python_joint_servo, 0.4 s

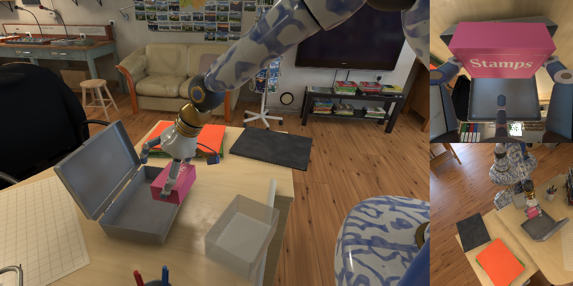R joints -75 38 3 95 6 20 -74, 180 606 151, 4 48 -88, -82 51 24, 113, tips 0 -69 147, 60 35 147, -48 28 149. Torso joints 516. Camera -276 375 524, 84 18 -51, 21 -98 0
arm.servo_j([-1.308, 0.655, 0.054, 1.652, 0.112, 0.341, -1.286])
arm.gripper.move(0.113)
arm.move_thumb(0.000, -0.069, 0.147)
arm.move_index(0.060, 0.035, 0.147)
arm.move_middle(-0.048, 0.028, 0.149)
torso.move(0.516)

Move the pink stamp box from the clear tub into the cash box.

arm.servo_j([-1.271, 0.892, 0.096, 1.321, 0.124, 0.439, -1.402])
arm.gripper.move(0.098)
arm.move_thumb(-0.001, -0.061, 0.148)
arm.move_index(0.050, 0.023, 0.148)
torso.move(0.517)
